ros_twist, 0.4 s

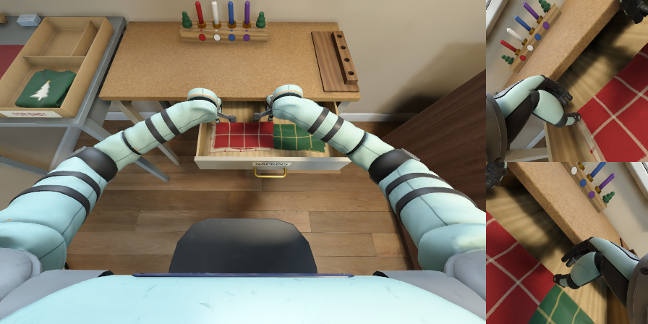R 580 -97 725, 0 0 -100, 100 5 0, 27, tips 13 20 104, 18 59 105, 3 59 105. L 572 93 722, 0 1 -100, -100 2 0, 27, tips 13 -19 104, 18 -59 105, 3 -59 105. Base. Head 0 55. Camera 177 0 1256, 37 0 -93, 0 -100 0

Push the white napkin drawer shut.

right_twist: {linear: {x: -0.024, y: -0.001, z: 0.052}, angular: {x: 0.00, y: -0.06, z: 0.00}}
right_gripper: {position: 0.028}
right_thumb: {thumb_x: 0.000, thumb_y: -0.003, thumb_z: 0.000}
right_index: {index_x: 0.000, index_y: 0.000, index_z: 0.000}
right_middle: {middle_x: 0.000, middle_y: 0.002, middle_z: 0.000}
left_twist: {linear: {x: -0.010, y: 0.000, z: 0.034}, angular: {x: 0.00, y: -0.04, z: 0.00}}
left_gripper: {position: 0.027}
left_thumb: {thumb_x: 0.000, thumb_y: 0.000, thumb_z: 0.000}
left_index: {index_x: 0.000, index_y: 0.000, index_z: 0.000}
left_middle: {middle_x: 0.000, middle_y: 0.000, middle_z: 0.000}
cmd_vel: {linear: {x: 0.000, y: 0.000}, angular: {z: 0.000}}
head: {pan: 0.00, tilt: 0.00}
